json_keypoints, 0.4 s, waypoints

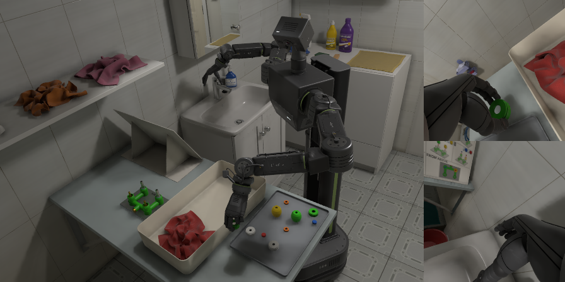R 272 -535 207, 0 0 -100, 90 -43 0, 81, tips 13 -10 103, 18 89 104, 3 90 105, -11 90 102, -24 88 86. L 547 425 137, 0 0 -100, -74 -67 0, 31, tips 13 -17 105, 20 -60 106, 5 -60 105, -9 -35 47, -18 -35 43. Base. Camera 799 1221 1038, -22 -80 -55, -94 33 -11
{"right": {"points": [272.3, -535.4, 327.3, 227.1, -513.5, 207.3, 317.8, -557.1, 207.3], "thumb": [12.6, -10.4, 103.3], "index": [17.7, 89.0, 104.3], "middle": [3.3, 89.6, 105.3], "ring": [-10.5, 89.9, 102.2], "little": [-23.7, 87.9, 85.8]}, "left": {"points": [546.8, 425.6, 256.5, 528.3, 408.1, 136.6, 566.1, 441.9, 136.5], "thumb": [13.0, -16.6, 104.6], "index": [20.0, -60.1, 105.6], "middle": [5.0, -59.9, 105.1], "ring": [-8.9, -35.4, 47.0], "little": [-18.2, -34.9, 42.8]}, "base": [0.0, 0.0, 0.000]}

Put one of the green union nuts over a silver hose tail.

{"right": {"points": [273.2, -536.4, 326.5, 228.1, -514.4, 206.5, 318.7, -558.0, 206.6], "thumb": [12.5, -10.3, 103.3]}, "left": {"points": [547.8, 424.6, 256.4, 534.6, 412.1, 136.4, 561.5, 436.2, 136.4], "thumb": [13.8, -28.2, 102.5], "index": [19.1, -53.7, 104.5], "middle": [5.0, -54.5, 103.4], "ring": [-9.1, -35.6, 46.6], "little": [-17.8, -34.9, 42.9]}, "base": [39.8, -12.3, -0.235]}
